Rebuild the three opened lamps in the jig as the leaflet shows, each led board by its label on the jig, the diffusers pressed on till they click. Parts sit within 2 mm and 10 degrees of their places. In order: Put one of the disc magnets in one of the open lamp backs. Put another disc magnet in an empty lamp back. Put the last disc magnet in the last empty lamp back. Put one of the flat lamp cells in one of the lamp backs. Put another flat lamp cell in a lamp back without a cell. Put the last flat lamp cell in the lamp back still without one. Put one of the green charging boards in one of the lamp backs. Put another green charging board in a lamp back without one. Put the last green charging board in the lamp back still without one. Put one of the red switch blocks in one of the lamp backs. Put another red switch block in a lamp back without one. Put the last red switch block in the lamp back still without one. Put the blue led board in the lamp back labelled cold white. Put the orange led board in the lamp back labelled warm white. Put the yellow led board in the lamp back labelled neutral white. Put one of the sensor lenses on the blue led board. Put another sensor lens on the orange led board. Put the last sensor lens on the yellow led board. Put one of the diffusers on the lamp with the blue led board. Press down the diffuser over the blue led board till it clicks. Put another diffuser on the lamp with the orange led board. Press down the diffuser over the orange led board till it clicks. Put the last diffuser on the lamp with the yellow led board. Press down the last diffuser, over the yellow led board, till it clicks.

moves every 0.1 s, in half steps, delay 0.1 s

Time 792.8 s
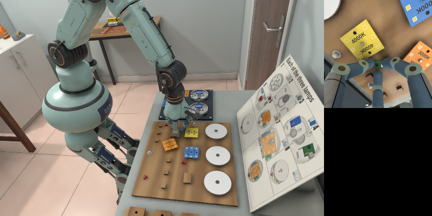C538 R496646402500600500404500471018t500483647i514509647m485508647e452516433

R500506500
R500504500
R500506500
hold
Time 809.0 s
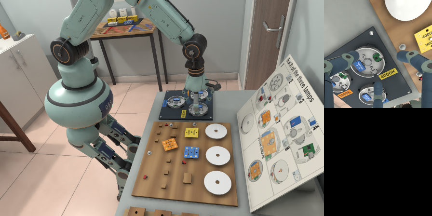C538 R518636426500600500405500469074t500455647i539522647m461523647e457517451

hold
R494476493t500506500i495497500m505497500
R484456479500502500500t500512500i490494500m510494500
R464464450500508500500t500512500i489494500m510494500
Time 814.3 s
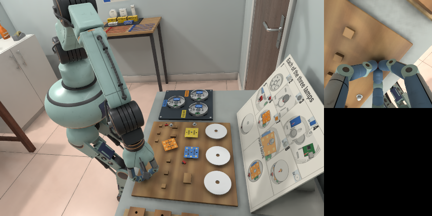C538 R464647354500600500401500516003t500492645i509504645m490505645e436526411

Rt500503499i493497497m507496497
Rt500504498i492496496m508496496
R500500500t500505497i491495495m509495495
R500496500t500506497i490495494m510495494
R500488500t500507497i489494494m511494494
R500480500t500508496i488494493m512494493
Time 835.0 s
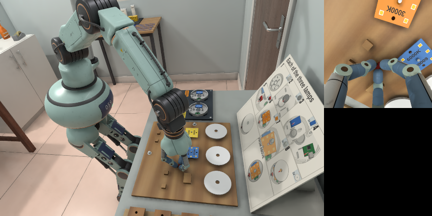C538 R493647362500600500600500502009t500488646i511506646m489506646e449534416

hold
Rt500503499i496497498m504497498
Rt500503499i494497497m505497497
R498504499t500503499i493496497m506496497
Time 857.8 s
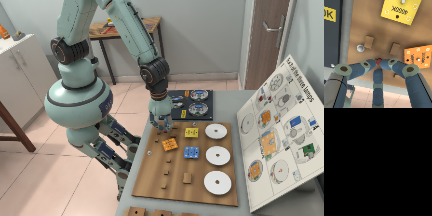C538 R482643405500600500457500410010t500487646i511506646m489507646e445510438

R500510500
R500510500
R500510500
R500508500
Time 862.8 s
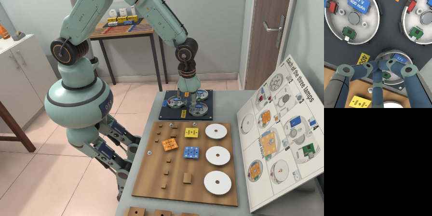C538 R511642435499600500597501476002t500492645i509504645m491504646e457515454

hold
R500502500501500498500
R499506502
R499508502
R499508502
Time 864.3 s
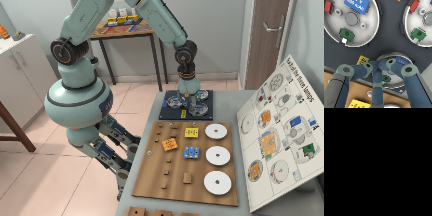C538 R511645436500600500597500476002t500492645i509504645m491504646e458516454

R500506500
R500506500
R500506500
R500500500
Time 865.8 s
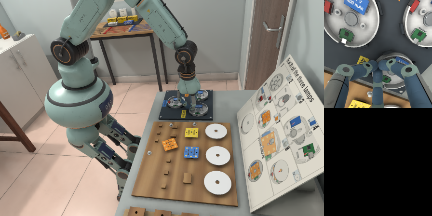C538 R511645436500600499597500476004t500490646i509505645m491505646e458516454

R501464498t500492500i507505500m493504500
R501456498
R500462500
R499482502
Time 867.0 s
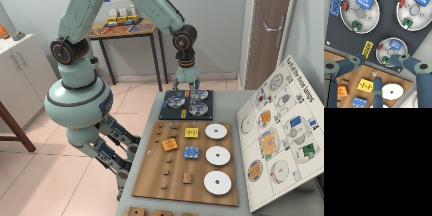C538 R510629430500600500595500468049t500467647i528516646m472516646e450509453

R487504384499544502500
R485506383499544502500
R485506381498542499500
R485506381498542499500
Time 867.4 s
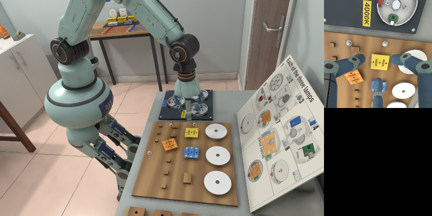C538 R507629404500600501580501440052t500466647i529517646m471517646e450514441

R485510387497542501500
R488526403497534501500
R491538428498522499500
R495544462498510499500
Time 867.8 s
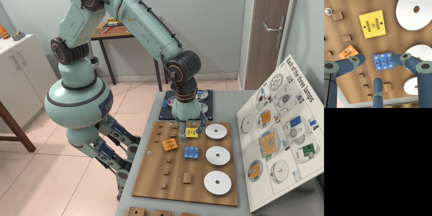C538 R504632380499600501559501419052t500466647i529517646m471517646e450523429

R498542489
R501526503498500499500
R501508503
hold
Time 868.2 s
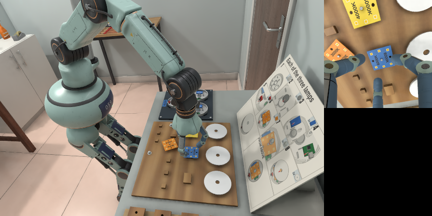C538 R503640375500600500555500416052t500466647i529517646m471517646e452529425

hold
hold
R504500501
R507502503
R505506504
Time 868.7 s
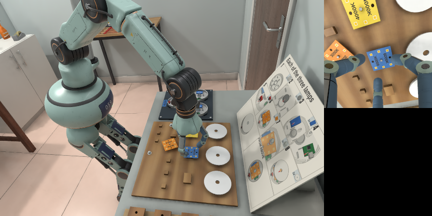C538 R504640375500600500555500416052t500466647i529517646m471517646e452529425

R502510501
R500512500
R500512500
R500510500
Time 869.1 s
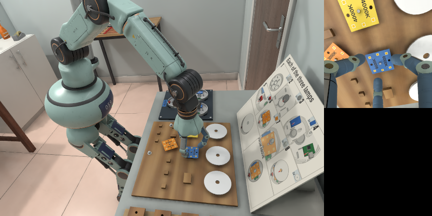C538 R504642376500600500555500416052t500466647i529517646m471517646e453530424

R500510500
R500508500
R500506500
R500506500
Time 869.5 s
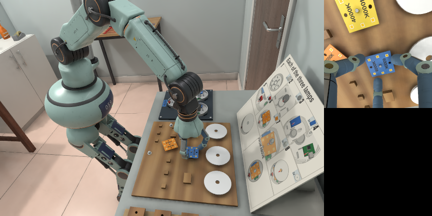C538 R504644376500600500555500416052t500466647i529517646m471517646e453531424

R500506500
R500504500
R500502500
hold
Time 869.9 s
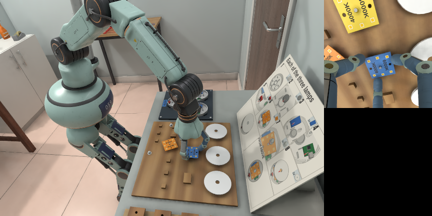C538 R504645376500600500555500416052t500466647i529517646m471517646e454532424

hold
Rt500505500i497498500m504498500
hold
Rt500505500
Rt500501500i500499500m501499500
Rt500503499i496497499m505497499
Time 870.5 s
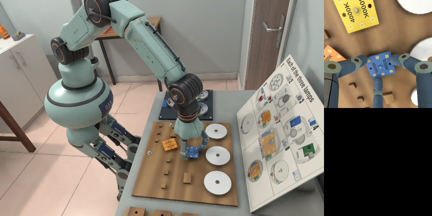C538 R504645376500600500555500416045t500471647i527516646m473516647e454532424

Rt500506498i492495498m509495497
Rt500507497i491495497m510494496
hold
hold
hold
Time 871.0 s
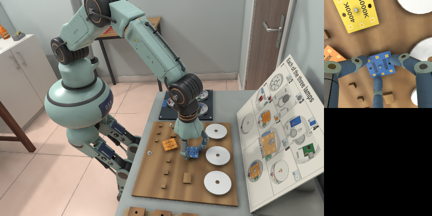C538 R504645376500600500555500416045t500471646i527516646m473516647e454532424

R500498500
R500496500
R500492500
R500490500
R500490500
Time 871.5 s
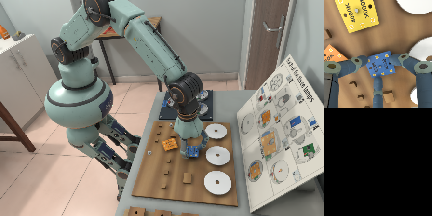C538 R504644376500600500555500416045t500471646i527516646m473516647e454531424

R500492500
hold
hold
hold
R500480500t500511496i486492494m515491494
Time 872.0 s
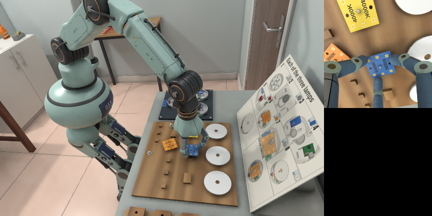C538 R504642376500600500555500416045t500471646i527516646m473516647e453530424

R500462500t500514495i482489492m519489492
R500458500t500515495i481489492
R500468500
R501480498
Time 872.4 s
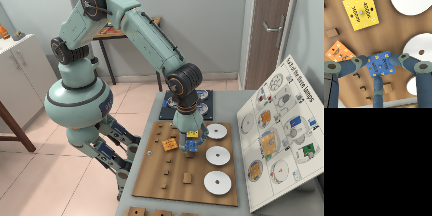C538 R504636376500600500555500416045t500471646i527515646m473516647e452527426

hold
hold
hold
R500494500
R499486502
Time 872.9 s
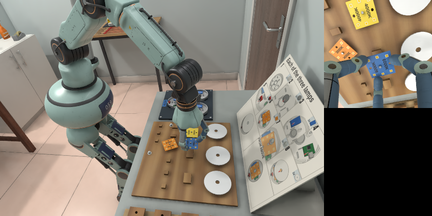C538 R504634376500600500555500416045t500471646i527516646m473516647e451526426

R498474510
R498466527
R495474564
R488490598
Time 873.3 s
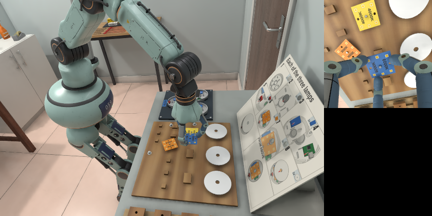C538 R504629378500600500555500416045t500471646i527516646m473516647e450522429

R486498615
R487504619
R487506617
R487506619502502501500
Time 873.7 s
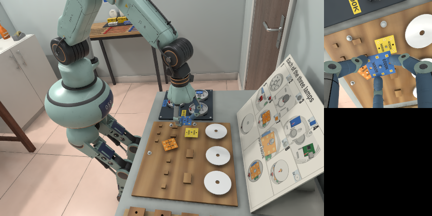C538 R501628402500600499555499416045t500471646i527516646m473516647e447511441

R485506618
R485508618
R487508617
R487510617
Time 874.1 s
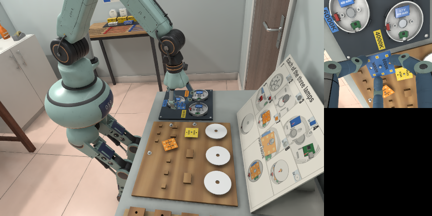C538 R498630428500600499554499416045t500471646i527516646m473516647e444504453

R487522600
R490534582502502501500
R496542545
R499540515
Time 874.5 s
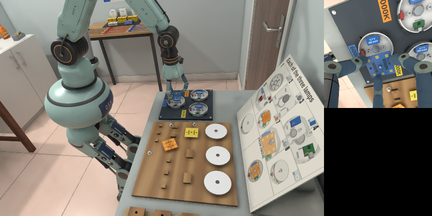C538 R495634450500600500553500415045t500471646i527516646m473516647e445503462

R499530502
R500516500
hold
hold
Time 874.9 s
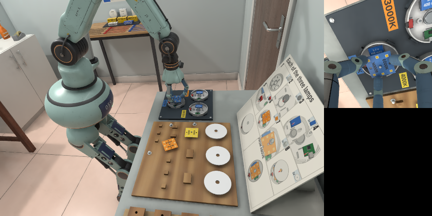C538 R495641452499600500553501415045t500471646i527516646m473516647e449506462

hold
R498502499
R498508499
R498510499498500499500
R500508500
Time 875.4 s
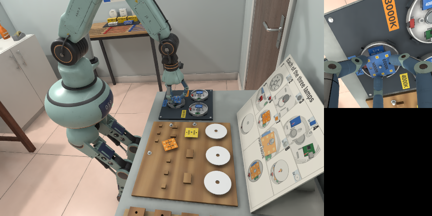C538 R495642452500600500553500415045t500471646i527516646m473516647e450506462

hold
R500502500
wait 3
R500502500
R499508502
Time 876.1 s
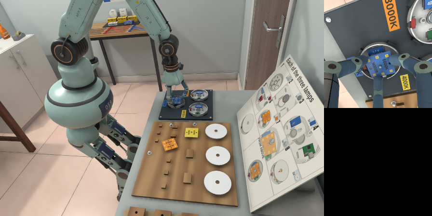C538 R495643452500600500553500415045t500471646i527516646m473516647e450507462

R499510502
R500508500
R500504500
R500504500
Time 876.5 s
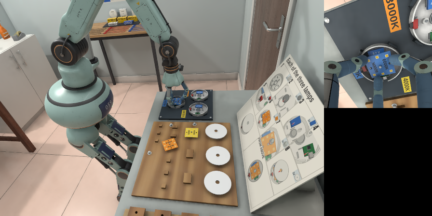C538 R495645452500600500553500415045t500471646i527516646m473516647e451508462

hold
R500500500
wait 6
Rt500512495i484490493m517490493
Rt500505498i492495497m508495497
Rt500497500i500500499m500500499
Rt500494500i503502500m497501500
Rt500493500m496502500
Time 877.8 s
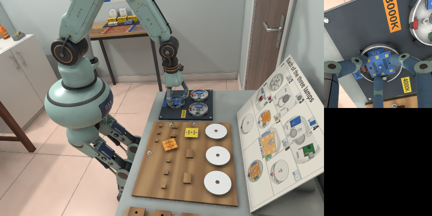C538 R495645452500600500553500415045t500471646i527515646m473516646e452508462

Rt500493501
Rt500493501m498501500
Rt500493502
R497498501t500492502m498501501
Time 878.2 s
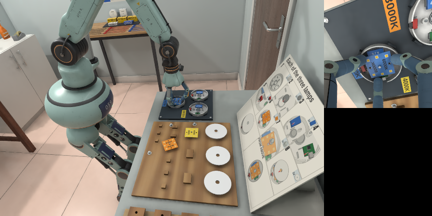C538 R495645452500600500553500415049t500469645i529517646m471517646e452508462

R497494501
R497484501503500499500t500492502
R500474500i502501501m497501501
R500462500t500500501i501500500m499500500
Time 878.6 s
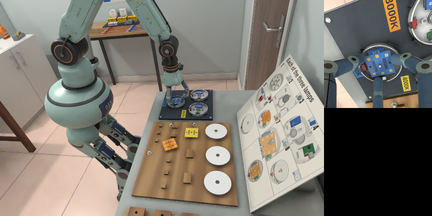C538 R495643453500600500553500415054t500463647i530517646m470517647e450507462

R500454500t500504499
R500464500i499500500m501500500
R501484498t500503499m501500500
hold
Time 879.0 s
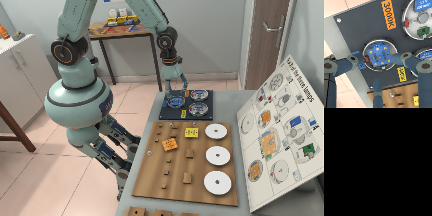C538 R495635453501600501553500415054t500464647i530517646m470517647e445502463

hold
R500496500t500501500
R499476491500498500500
R497460473500494500500
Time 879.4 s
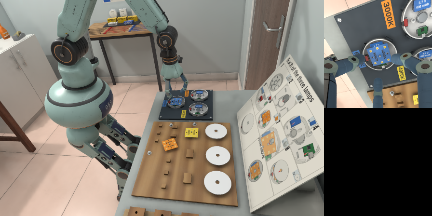C538 R495634452500600501553500415053t500466647i530517647m470517647e444502463

R490468436500486500500
R485486400500476500500
R483500382500472500500
R483506376500470500500
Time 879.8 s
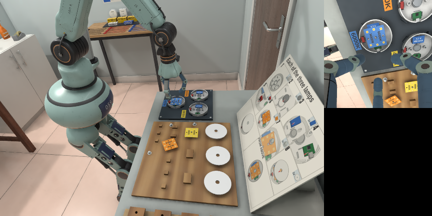C538 R493628439501600501562500422052t500466647i530517647m470517647e440500458

R481506375499470502500
R481508377497472501500
R481508377498472499500
R482512378498472499500
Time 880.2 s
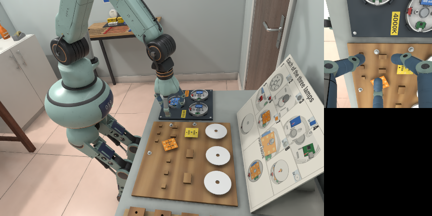C538 R489629412500600501578501437052t500466647i530517647m470517647e441504446

R486524392498476499500
R489538417498482499500
R494546455
R497546486
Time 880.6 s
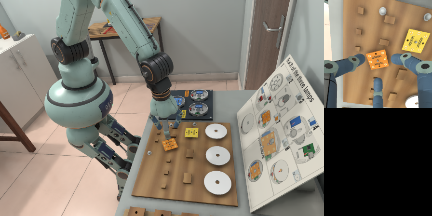C538 R486634389501600501588500452052t500466647i530517647m470517647e442511433

R500530500
hold
R500500500
hold
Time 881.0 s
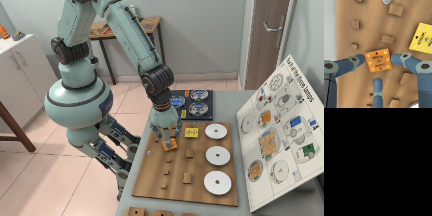C538 R485640387501600501588500453052t500466647i530517647m470517647e444515430

hold
R497504501499504502500
R496510500499508502500
R497512501
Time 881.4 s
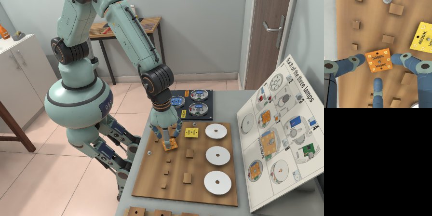C538 R485641387500600500587500451052t500466647i530517647m470517647e444515430

R499510502500504500500
R500510500
R500510500
R500510500
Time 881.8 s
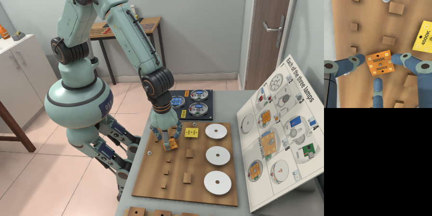C538 R485643387500600500586500449052t500466647i530517647m470517647e445516430

R500508500
R500506500
R500506500
hold
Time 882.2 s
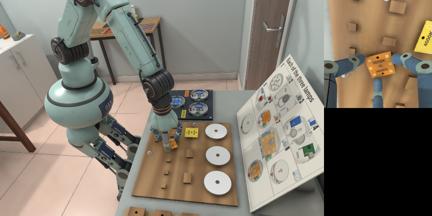C538 R485645387500600500586500449052t500466647i530517647m470517647e446517429

R500502500
hold
hold
Rt500503500i497498500m504498500
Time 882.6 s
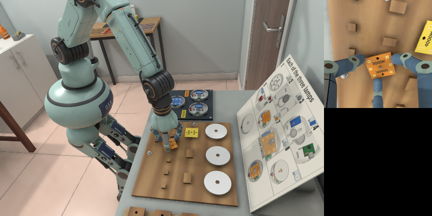C538 R485645387500600500586500449052t500466647i530517647m470517647e446518429

Rt500505500i496497500m505497500
Rt500505500i496497500
Rt500502500i497498499m503498499
Rt500505498i493496497m508495497
Rt500508497i489494496m511494496
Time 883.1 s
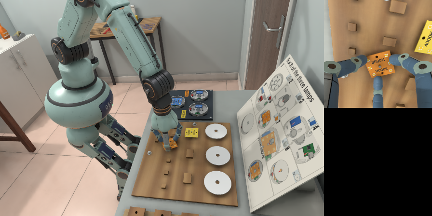C538 R485645387500600500586500449045t500470647i527515647m474515647e446518429

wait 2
R500498500
R500496500
R500492500
R500490500
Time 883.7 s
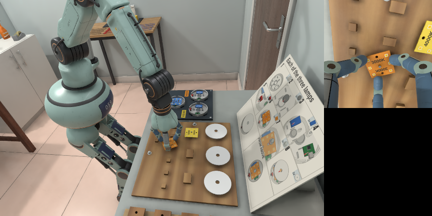C538 R485645387500600500586500449044t500470646i527515646m474515647e446518429

R500490500
R500492500
hold
R501498498
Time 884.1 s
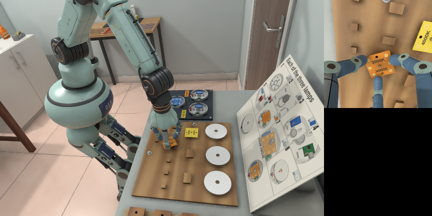C538 R485643387500600500586500449044t500470646i527515646m474515647e445516430

hold
R500500500
R499498502t500510497i487493495m512492495
R500482500t500515495i481489492m519489492
R500464500i480489491m520488491
